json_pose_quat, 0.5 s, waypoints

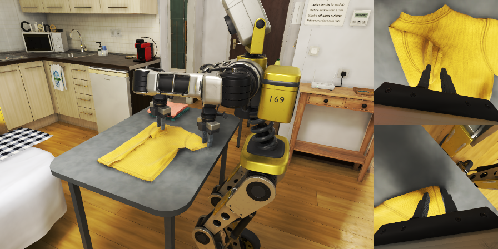R 209 -79 14, 0 0 -100, -82 57 0, 32. L 455 -69 60, 6 -11 -99, -91 40 -10, 24. Base. Camera -72 853 545, 35 -84 -41, -92 -39 2
{"right": {"position": [0.209, -0.079, 0.014], "rotation": [0.000, -0.461, 0.887, -0.002], "gripper": 0.032}, "left": {"position": [0.455, -0.069, 0.060], "rotation": [0.005, 0.544, -0.837, 0.061], "gripper": 0.024}, "base": [0.000, 0.000, 0.000]}

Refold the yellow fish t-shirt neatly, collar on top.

{"right": {"position": [0.209, -0.079, 0.013], "rotation": [0.003, -0.461, 0.887, 0.000], "gripper": 0.020}, "left": {"position": [0.444, -0.084, 0.030], "rotation": [0.011, 0.544, -0.838, 0.034]}, "base": [-0.001, 0.000, 0.000]}
